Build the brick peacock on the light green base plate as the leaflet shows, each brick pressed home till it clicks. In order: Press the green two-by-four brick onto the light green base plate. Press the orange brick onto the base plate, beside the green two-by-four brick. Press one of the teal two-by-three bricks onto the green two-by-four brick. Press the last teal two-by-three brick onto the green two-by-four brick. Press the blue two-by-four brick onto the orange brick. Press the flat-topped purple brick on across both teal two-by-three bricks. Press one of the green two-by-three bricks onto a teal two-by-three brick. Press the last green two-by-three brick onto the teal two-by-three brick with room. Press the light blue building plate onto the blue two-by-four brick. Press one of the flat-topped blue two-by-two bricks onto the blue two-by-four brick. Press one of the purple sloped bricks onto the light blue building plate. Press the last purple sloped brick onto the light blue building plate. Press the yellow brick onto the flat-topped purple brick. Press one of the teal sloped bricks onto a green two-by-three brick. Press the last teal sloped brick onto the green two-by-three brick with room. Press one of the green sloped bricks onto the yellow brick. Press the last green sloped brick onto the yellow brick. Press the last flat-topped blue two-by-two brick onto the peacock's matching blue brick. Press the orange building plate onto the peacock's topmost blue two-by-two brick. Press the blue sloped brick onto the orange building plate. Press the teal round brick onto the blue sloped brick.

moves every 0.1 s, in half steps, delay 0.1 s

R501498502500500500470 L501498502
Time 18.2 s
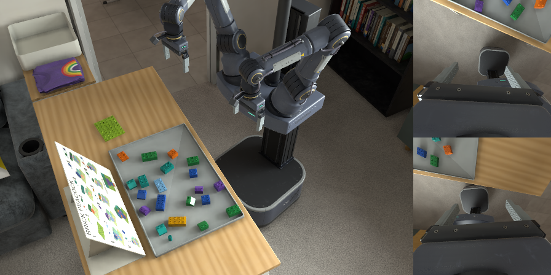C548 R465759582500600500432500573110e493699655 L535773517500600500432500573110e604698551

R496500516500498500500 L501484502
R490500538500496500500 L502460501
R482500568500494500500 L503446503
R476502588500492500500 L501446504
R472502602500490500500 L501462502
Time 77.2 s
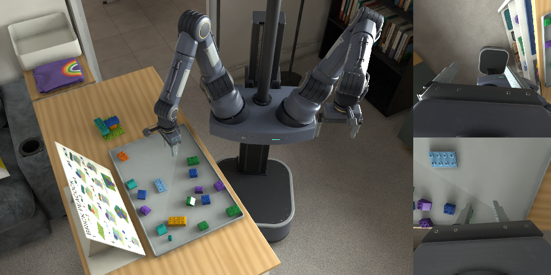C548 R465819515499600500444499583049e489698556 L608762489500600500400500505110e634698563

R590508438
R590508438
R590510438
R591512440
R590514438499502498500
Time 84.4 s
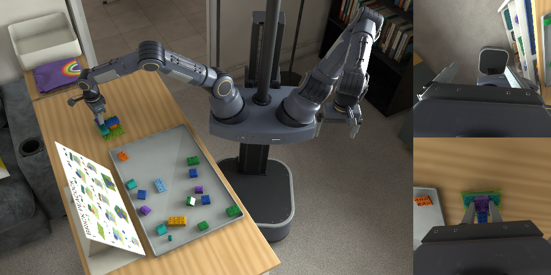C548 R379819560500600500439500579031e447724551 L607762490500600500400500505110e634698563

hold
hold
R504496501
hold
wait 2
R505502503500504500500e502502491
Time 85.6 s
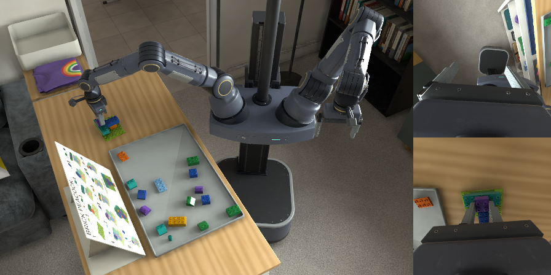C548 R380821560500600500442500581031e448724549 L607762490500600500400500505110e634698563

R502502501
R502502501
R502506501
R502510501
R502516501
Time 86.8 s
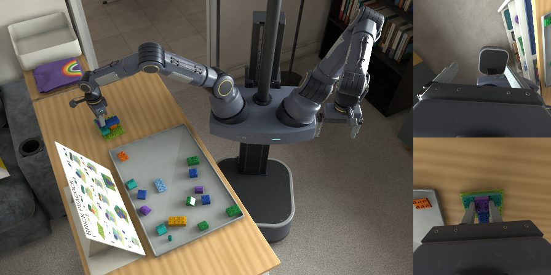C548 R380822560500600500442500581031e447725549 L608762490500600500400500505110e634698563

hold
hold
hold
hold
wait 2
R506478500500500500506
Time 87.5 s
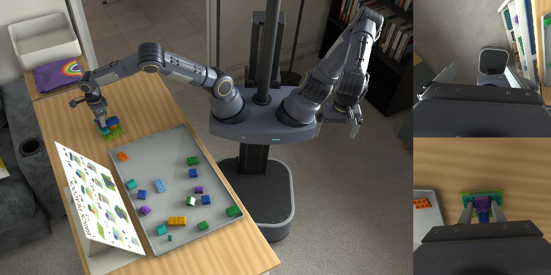C548 R380822560500600500442500581043e447725549 L607762490500600500400500505110e634698563

R517458495500502500500
R543460483500504500500
R569474472500506500500
R589486461500508500500
R598490459500510500500
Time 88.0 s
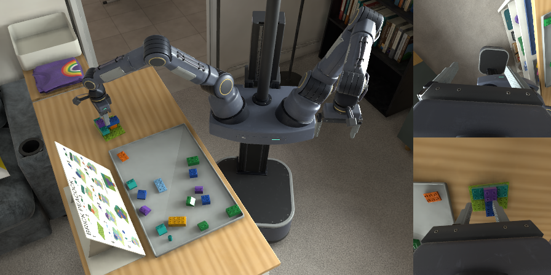C548 R390815555500600500445500583049e459713550 L608762490500600500400500505110e634698563

R604494457500512500500
R602498458500510500500
R605500455499510498500e558462527
R602502456499510498500
R604504455499510498500
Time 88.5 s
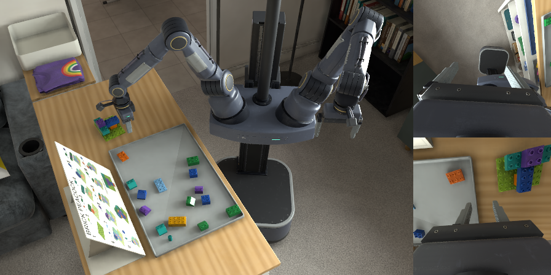C548 R418814543500600500453500588049e475702558 L608762490500600500400500505110e634698563

R604506455500510500500
R602508456500510500500
R603512453499510498500
R600514456499510498500
R602516456500512500500
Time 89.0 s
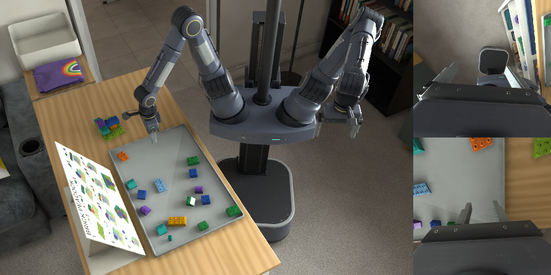C548 R445817531500600500461500592049e482698565 L608762490500600500400500505110e634698563

R600518456500512500500
R600520456499510498500e543498456
R598522457498510499500
R591522461498510499500
R575518470499508498500
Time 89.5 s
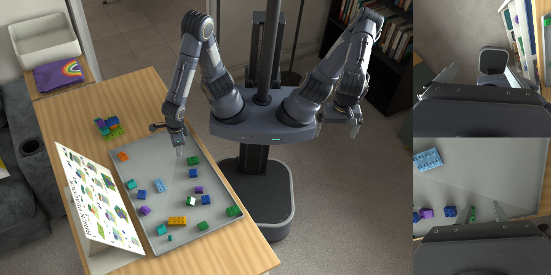C548 R472823519499600500470500596049e494698554 L608762489500600500400500505110e634698563

R552514478
R526506490
hold
hold
R498500501500502500500
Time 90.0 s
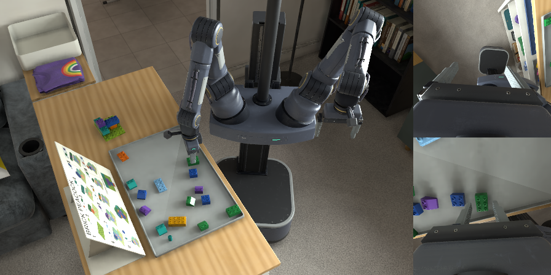C548 R481825515500600500473500596049e497698550 L608762490500600500400500505110e634698563

R500500500
hold
hold
hold
R499498502
R497500503
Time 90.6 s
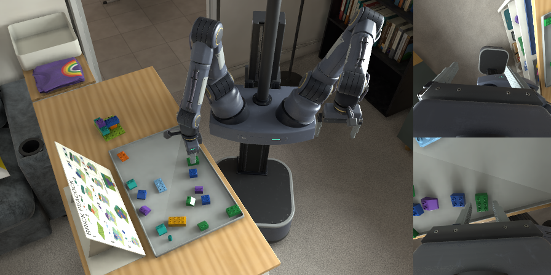C548 R481826515500600500474500596049e498698549 L608762490500600500400500505110e634698563

hold
hold
hold
R500514500
R500530500500498500500
R500532500
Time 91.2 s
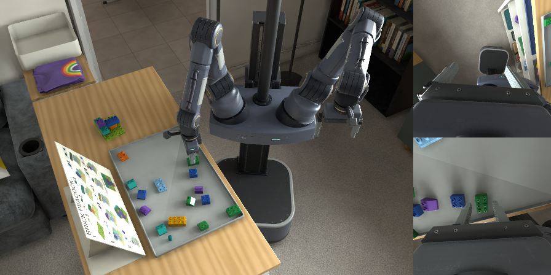C548 R481829515500600500473500596049e497700545 L608762490500600500400500505110e634698563

R499524502
R499512504
hold
hold
R501498502500500500460
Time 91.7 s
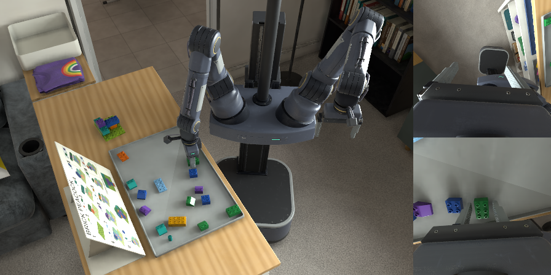C548 R481832515500600500473500596049e496702542 L608762490500600500400500505110e634698563

R501498502500500500460
R500500500498500501460
hold
R501498502500500500460
hold
hold
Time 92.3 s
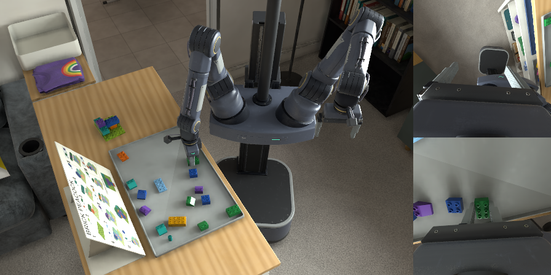C548 R481832515500600500473500596031e496702542 L608762490500600500400500505110e634698563

R501500502
R501502502
hold
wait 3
R499476502
R493452504500502500500
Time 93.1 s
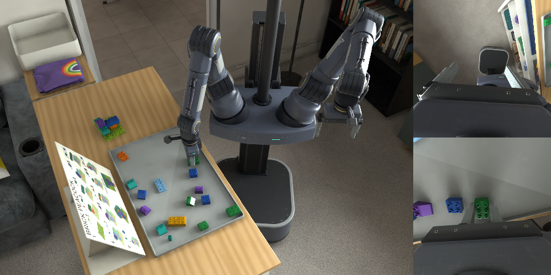C548 R480829515500600500473500596031e497701543 L608762489500600500400500505110e634698563

R474444512500510500500
R452452520500518500500
R425462530500528500500
R409470537500534500500
R402474541500536500500
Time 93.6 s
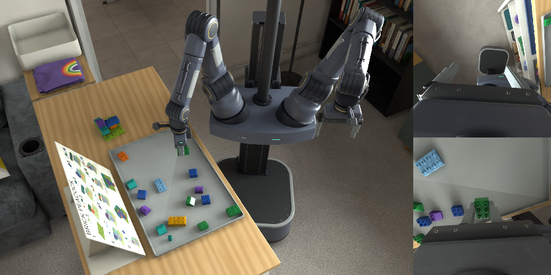C548 R463818522501600500495500600031e491697559 L608762490500600500400500505110e634698563

R400478544501536502500
R400480544501536502500
R398480542501538502500
R400484542500536500500
R398486542500536500500
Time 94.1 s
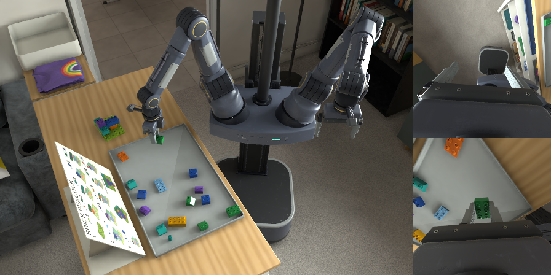C548 R438814532500600500526500597031e484698560 L608762490500600500400500505110e634698563

R396490543500538500500
R400492542501538502500
R400496544501538502500
R400498544500536500500
R396500545500538500500
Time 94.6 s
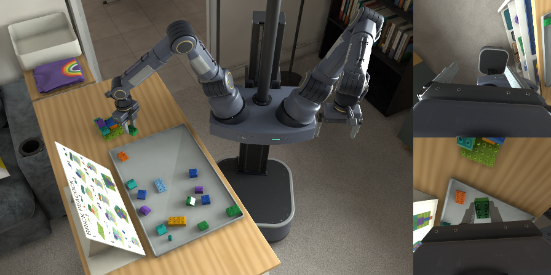C548 R408812543501600500560499580031e472706548 L608762489500600500400500505110e634698563

R396502545501538502500
R404506543501536502500
R413508538499532502500
R436514529499524502500
R462518519500514500500
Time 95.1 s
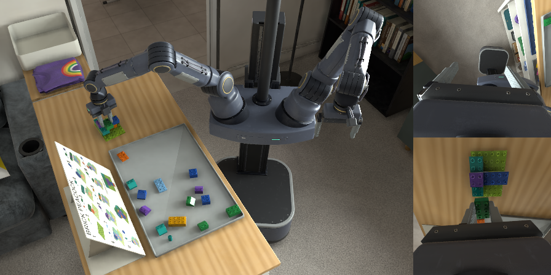C548 R385815552500600500580500560031e455721541 L607762490500600500400500505110e634698563

R484510509500506500500
R497502503
hold
hold
hold
hold
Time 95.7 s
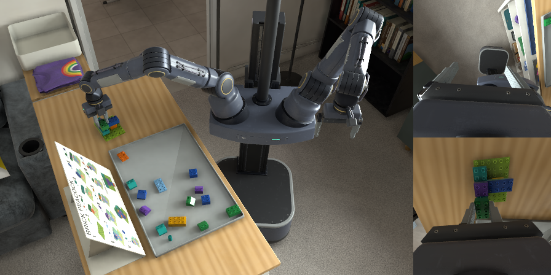C548 R384816553500600500581500558031e453723541 L607762489500600500400500505110e634698563

R502496501
R505496503
R505496503
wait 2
R502502501
R502508499
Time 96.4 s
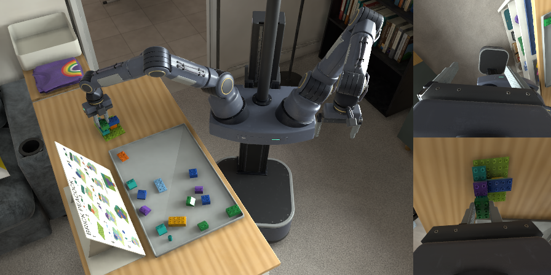C548 R384816553500600500581500559031e453723541 L608762489500600500400500505110e634698563

R501512502
R501512502
R501512504
R501510504
R501508504
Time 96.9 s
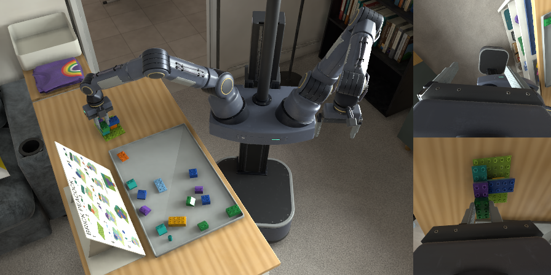C548 R384820553500600500581500558031e452725540 L608762489500600500400500505110e634698563

R501506504
R501504504
R501502502
R501502502
R502504501
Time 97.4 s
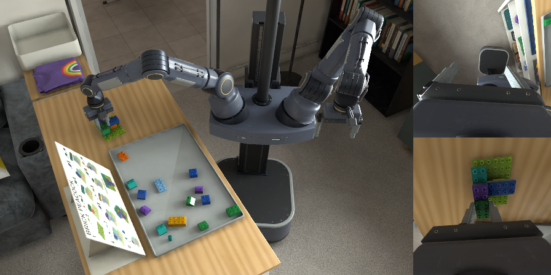C548 R384822553501600500581500558031e451726540 L608762489500600500400500505110e634698563

R502506501
R502510501
R502516501
R502520501
R502516501
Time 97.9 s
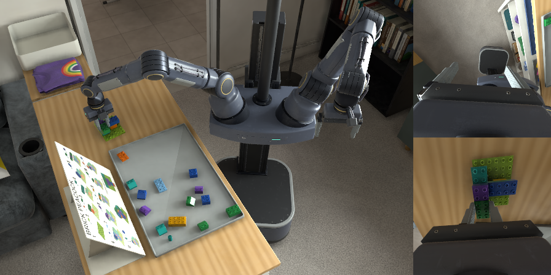C548 R384823553500600500581500558031e451726540 L608762490500600500400500505110e634698563

hold
hold
R502508501
R502500501500500500512
R502498501
hold
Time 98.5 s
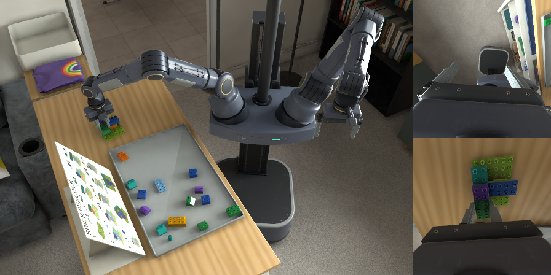C548 R384823553500600500581500558031e451726540 L608762489500600500400500505110e634698563

hold
hold
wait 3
R506476498500500500506
R513456494500496500500e522478498
R534458480500490500500
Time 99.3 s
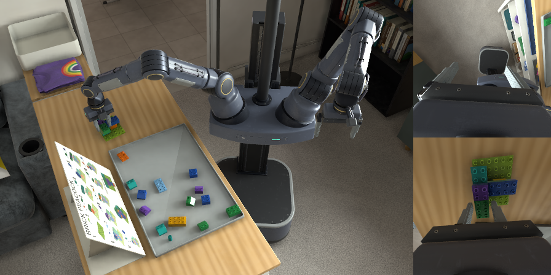C548 R385820552500600500581500559043e454723540 L607762489500600500400500505110e634698563

R556474465500484500500
R577484450500480500500
R588490443500476500500
R594494437500472500500
R596496436500472500500
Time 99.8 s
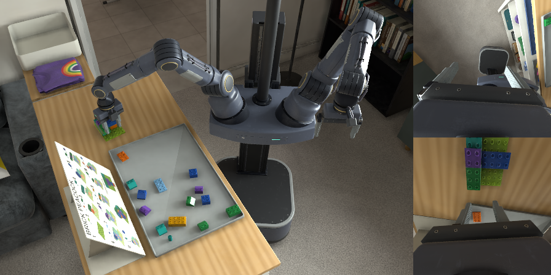C548 R405814539500600500567500574049e469711541 L608762489500600500400500505110e634698563

R594496437499474498500
R591496440499474498500
R591498440500474500500
R592500438500474500500
R594500437500474500500e549486496
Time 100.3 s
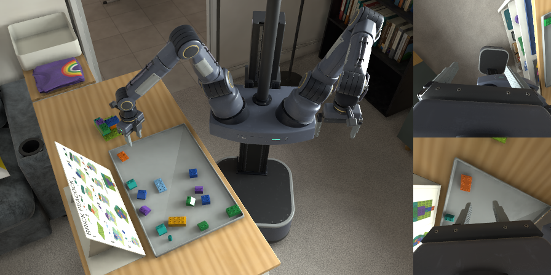C548 R430814522500600500547500588049e484703545 L608762490500600500400500505110e634698563

R593502439499474498500
R592502438499474498500
R594504437500472500500
R590504438500474500500
R594506437499474498500
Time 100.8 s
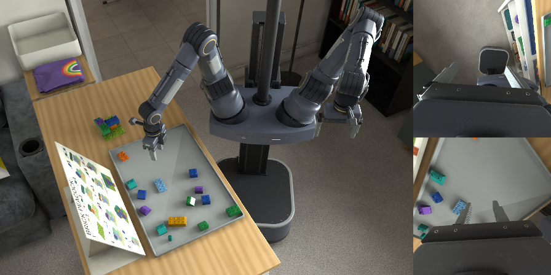C548 R455815505499600500524500597049e496701543 L608762490500600500400500505110e634698563

R592506438499474498500
R591506440500474500500
R591508440500474500500
R591510440499474498500
R590510438498472499500
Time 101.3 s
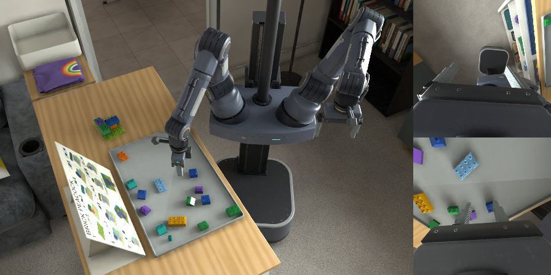C548 R478817490500600501502499600049e507704536 L608762490500600500400500505110e634698563

R588510439498474501500
R592512438500474500500
R590514438499474498500
R589514441499474498500
R588514439498474499500
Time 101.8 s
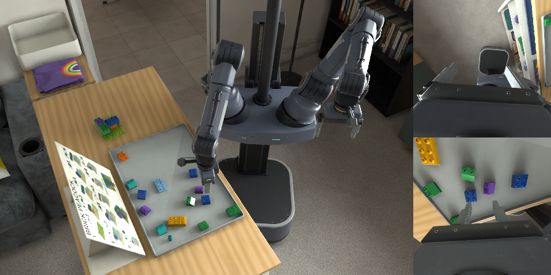C548 R505821471500600501475499597049e519710528 L608762489500600500400500505110e635698563

R588516439498474501500
R584516444500476500500
R566512456499480498500
R545508468499486498500
R523504485
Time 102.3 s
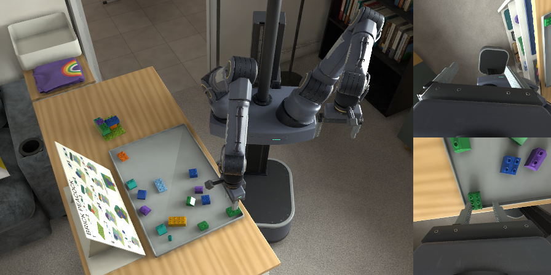C548 R523825459500600500457500590049e528719520 L608762489500600500400500505110e635698563

R507500496498498501500
hold
hold
R499500502
R499502502
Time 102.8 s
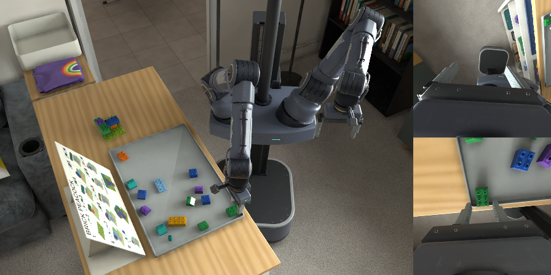C548 R525825457500600500455500589049e529719520 L608762490500600500400500505110e635698563

R497512503e507510494
R495524504
R497528503
R496522501
hold
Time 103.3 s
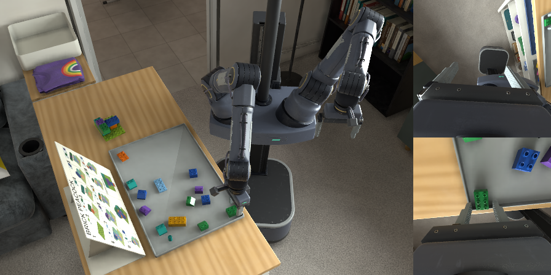C548 R525830457500600500455500589049e530722518 L608762489500600500400500505110e635698563

R499502502
R499500502500500500460
R499500502500500500460
R499498502500500500460
R499498502500500500461
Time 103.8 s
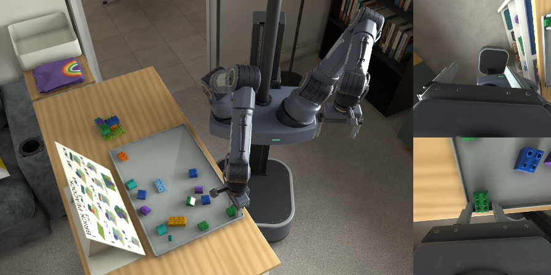C548 R525832457500600500455500589032e530722517 L608762489500600500400500505110e635698563

hold
hold
hold
hold
R501500502
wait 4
R499476502
R493452506
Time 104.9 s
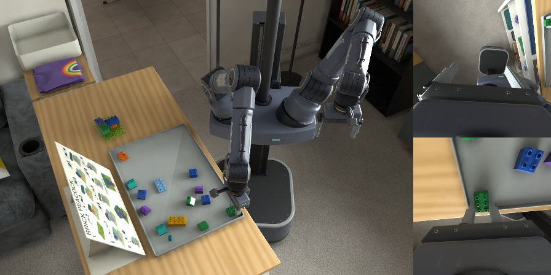C548 R525830457500600500455500589031e529721518 L608762489500600500400500505110e635698563

R480446516499504498500
R461458530500510500500
R437468548500518500500
R420478561500522500500
R413482565500524500500
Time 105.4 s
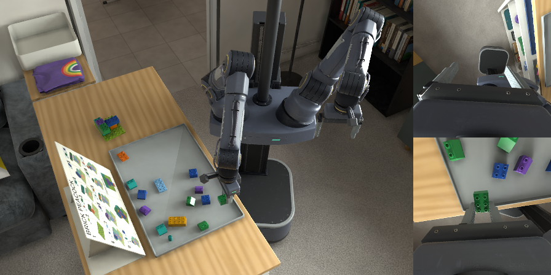C548 R512820467500600500466500594031e522711527 L608762490500600500400500505110e635698563

R413484565500524500500
R413486565500524500500
R411486568502524501500
R413486567502524501500
R413486567500524500500
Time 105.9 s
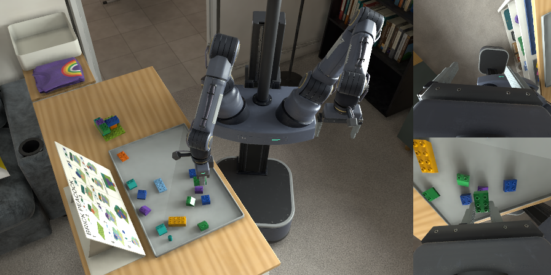C548 R488816484500600500488500599031e510703537 L608762489500600500400500505110e635698563

R413488565500522500500e465484531
R411488568500524500500e465486529
R413490567501524502500
R411490568501524502500
R410490568501524502500
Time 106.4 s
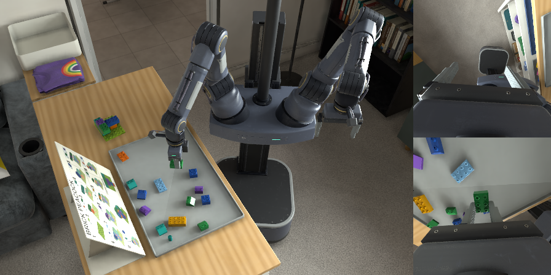C548 R464813501500600500510500599031e499700545 L608762490500600500400500505110e635698563

R413492567500524500500
R415492567500524500500
R411492568500526500500
R413494565501524502500
R413496565502524501500
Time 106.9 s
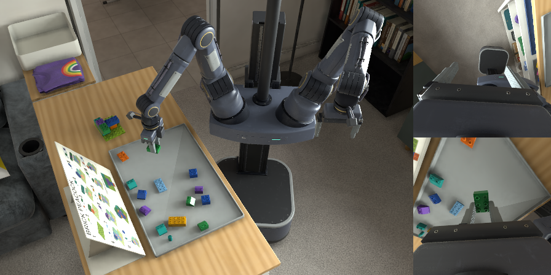C548 R438811520500600500535500594031e488699551 L608762490500600500400500505110e634698563

R411496568502524499500
R411496568500524500500
R413496567499524502500
R412498570501524502500
R411500568500524500500
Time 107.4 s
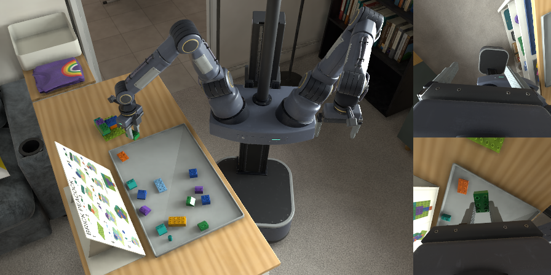C548 R417811536500600500553500585031e477704548 L608762490500600500400500505110e634698563

R413500567500524500500
R411500568501524502500
R412500570501524502500
R414502569500524500500
R414504569500526500500
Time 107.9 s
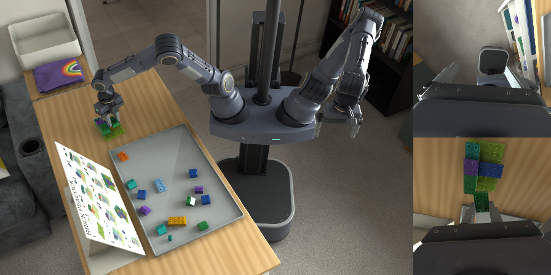C548 R390812555501600500572499569031e460715544 L608762490500600500400500505110e634698563

R417506564499524502500
R426506559499520502500
R448510544501516502500
R467514530501510502500
R487510512
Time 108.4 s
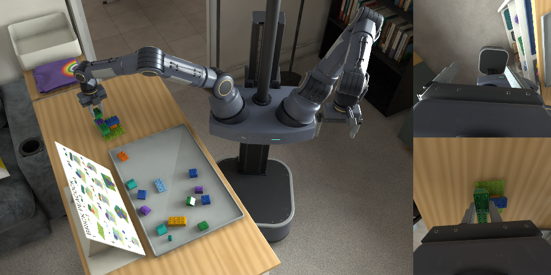C548 R375815566500600500582500558031e446728546 L607762490500600500400500505110e634698563

R497502505500502500500
hold
R502498501500500500500
hold
R502502501
R502506501
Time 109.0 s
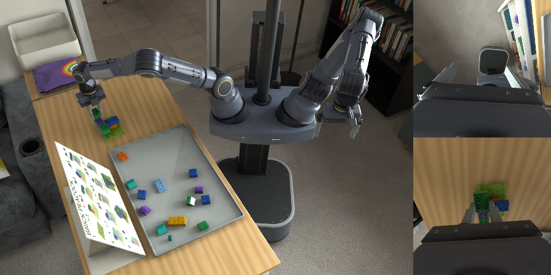C548 R375816566500600500582500557031e445729547 L607762490500600500400500505110e634698563

R502510501
R502512501
R502512501
R502512499
R504510499
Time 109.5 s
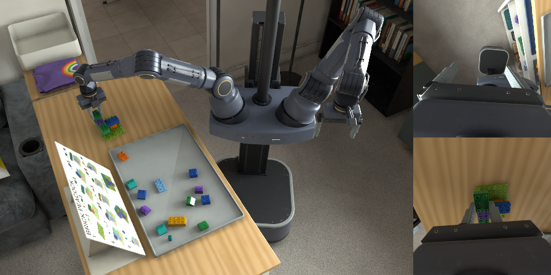C548 R375819566500600500582500557031e444731546 L607762490500600500400500505110e634698563

R504506501
R502502501
R502502501
R501502502e498508492
R502504501
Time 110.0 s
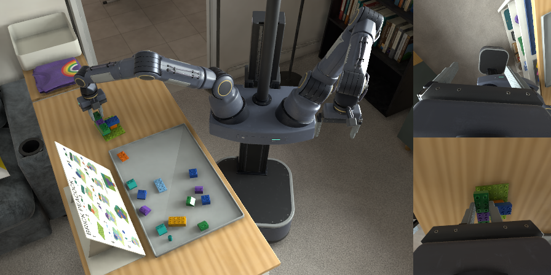C548 R375821566500600500582500557031e444731545 L608762490500600500400500505110e634698563

R502506499
R502510501
R502518501
R502522501
R502522501
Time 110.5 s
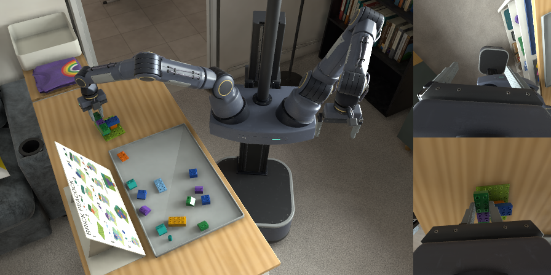C548 R375822566500600500582500558031e443732545 L608762490500600500400500505110e634698563

hold
hold
R502508501
R502500501499500498512
R502498501
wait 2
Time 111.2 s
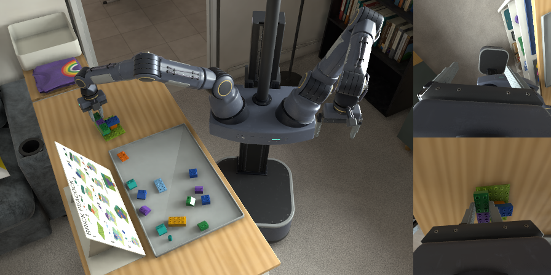C548 R375822566500600500582500558035e443732545 L607762490500600500400500505110e634698563

hold
hold
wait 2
R506478498501498502538
R512460490501494502500
R529460473500486500500
